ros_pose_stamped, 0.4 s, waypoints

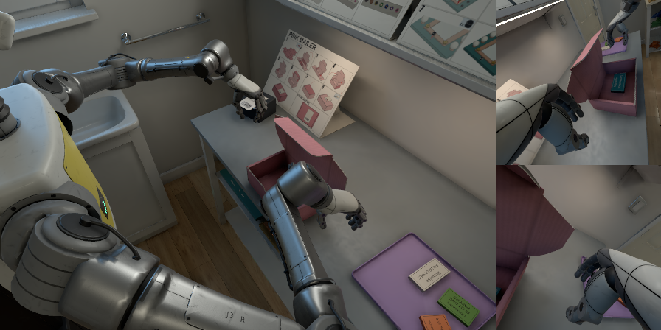R 626 -226 915, 2 0 -100, 92 -38 2, 58, tips 13 14 134, 25 88 136, 7 88 136, -11 89 132. L 634 236 979, -6 -6 -100, -70 72 0, 32, tips 15 -26 134, 25 -75 135, 7 -75 136, -11 -75 131. Base. Camera 212 -546 1637, 32 63 -71, 86 -51 -7
right_pose: {position: {x: 0.6259, y: -0.2261, z: 0.9152}, orientation: {x: 0.832, y: 0.555, z: 0.007, w: 0.008}}
right_gripper: {position: 0.0579}
right_thumb: {thumb_x: 0.0125, thumb_y: 0.0138, thumb_z: 0.1340}
right_index: {index_x: 0.0251, index_y: 0.0876, index_z: 0.1357}
right_middle: {middle_x: 0.0065, middle_y: 0.0881, middle_z: 0.1355}
right_ring: {ring_x: -0.0111, ring_y: 0.0887, ring_z: 0.1316}
left_pose: {position: {x: 0.6345, y: 0.2357, z: 0.9793}, orientation: {x: 0.377, y: -0.925, z: 0.014, w: 0.040}}
left_gripper: {position: 0.0325}
left_thumb: {thumb_x: 0.0146, thumb_y: -0.0262, thumb_z: 0.1338}
left_index: {index_x: 0.0247, index_y: -0.0746, index_z: 0.1353}
left_middle: {middle_x: 0.0068, middle_y: -0.0751, middle_z: 0.1355}
left_ring: {ring_x: -0.0110, ring_y: -0.0754, ring_z: 0.1311}
base: {forward: 0.0000, left: 0.0000, turn_left: 0.000}

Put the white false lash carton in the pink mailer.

right_pose: {position: {x: 0.6757, y: -0.3099, z: 0.8986}, orientation: {x: 0.935, y: 0.354, z: 0.006, w: 0.011}}
right_gripper: {position: 0.0576}
right_thumb: {thumb_x: 0.0124, thumb_y: 0.0141, thumb_z: 0.1340}
right_index: {index_x: 0.0252, index_y: 0.0878, index_z: 0.1357}
right_middle: {middle_x: 0.0057, middle_y: 0.0882, middle_z: 0.1355}
right_ring: {ring_x: -0.0111, ring_y: 0.0885, ring_z: 0.1316}
left_pose: {position: {x: 0.6343, y: 0.2356, z: 0.9794}, orientation: {x: 0.377, y: -0.925, z: 0.013, w: 0.040}}
left_gripper: {position: 0.0327}
left_thumb: {thumb_x: 0.0144, thumb_y: -0.0257, thumb_z: 0.1342}
left_index: {index_x: 0.0245, index_y: -0.0743, index_z: 0.1353}
left_middle: {middle_x: 0.0068, middle_y: -0.0744, middle_z: 0.1354}
left_ring: {ring_x: -0.0110, ring_y: -0.0747, ring_z: 0.1311}
